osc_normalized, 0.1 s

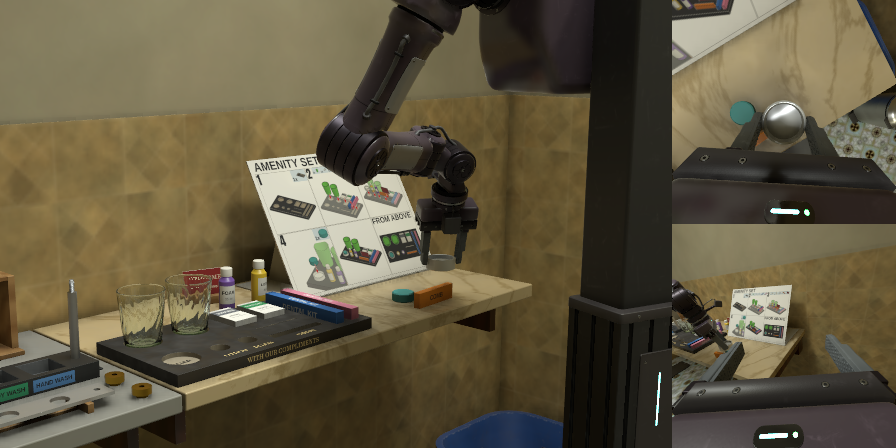R 358 -407 1039, 70 71 -7, 71 -70 -3, 110. L 385 12 886, 32 -10 -94, -31 -95 0, 57. Base. Camera -1122 1030 1290, 87 -45 -18, -46 -89 0

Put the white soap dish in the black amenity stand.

[0.000, 0.000, 0.000, 0.000, 0.000, 0.000, -1.00, -0.037, 0.137, 0.010, 0.004, -0.003, 0.109, 0.14, 0.000, 0.000, 0.000]
